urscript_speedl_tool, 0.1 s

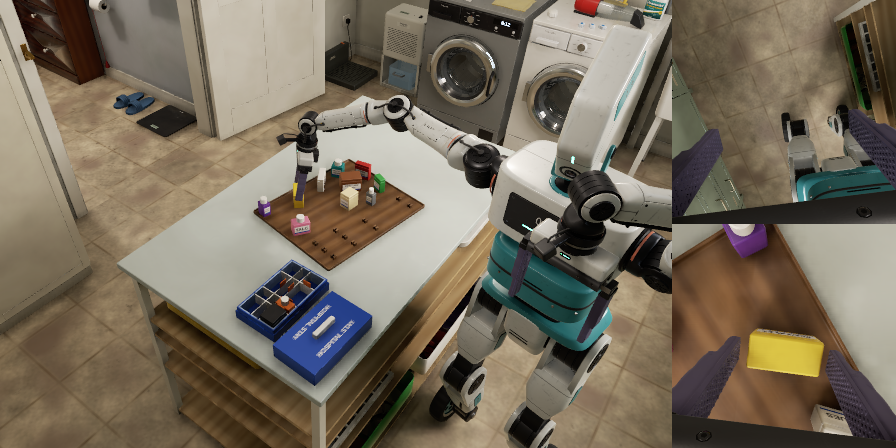R -111 1193 1535, -16 99 -1, -8 0 100, 87. L 387 776 654, 0 100 0, -67 0 74, 128. Base. Camera 1259, 1 66 75, 100 -1 0

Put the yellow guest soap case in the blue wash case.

speedl(in_tool([0.000, -0.003, 0.017, 0.00, 0.00, 0.00]), a=5) # right
rq_move(81) # right
speedl(in_tool([0.000, 0.000, 0.000, 0.00, 0.00, 0.00]), a=5) # left
rq_move(0) # left
set_base([0.000, 0.000, 0.00])
